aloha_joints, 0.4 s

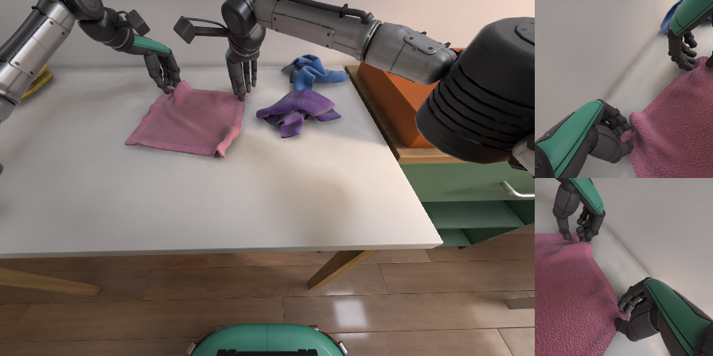R joints 116 4 -90 56 70 -63 41, 726 72 817, 0 -1 -100, 96 28 0, 16, tips 15 32 124, 21 63 125, 4 62 125, -12 62 121, -27 62 110. L joints 95 36 -50 60 67 -71 -7, 762 267 817, 1 -1 -100, -93 36 -1, 15, tips 15 -32 124, 21 -62 125, 4 -61 125, -12 -62 122, -27 -63 109. Torso joints 82. Base. Head 0 32. Camera 243 0 1088, 60 0 -80, 0 -100 0
[1.660, 0.631, -0.870, 1.048, 1.165, -1.240, -0.115, 0.16, 0.015, -0.032, 0.124, 0.021, -0.062, 0.125, 0.004, -0.061, 0.125, -0.012, -0.062, 0.122, -0.027, -0.063, 0.109, 2.023, 0.061, -1.577, 0.970, 1.221, -1.108, 0.712, 0.16, 0.015, 0.032, 0.124, 0.021, 0.063, 0.125, 0.004, 0.062, 0.125, -0.012, 0.062, 0.121, -0.027, 0.062, 0.110, 0.082, 0.000, 0.000, 0.000, -0.001, 0.559]

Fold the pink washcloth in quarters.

[1.647, 0.643, -0.867, 1.066, 1.167, -1.237, -0.112, 0.00, 0.015, -0.039, 0.125, 0.021, -0.054, 0.126, 0.004, -0.053, 0.126, -0.012, -0.054, 0.122, -0.028, -0.055, 0.109, 2.020, 0.072, -1.580, 0.991, 1.218, -1.112, 0.723, 0.03, 0.015, 0.038, 0.124, 0.021, 0.055, 0.125, 0.004, 0.056, 0.125, -0.012, 0.053, 0.122, -0.027, 0.052, 0.110, 0.081, 0.000, 0.000, 0.000, -0.001, 0.559]
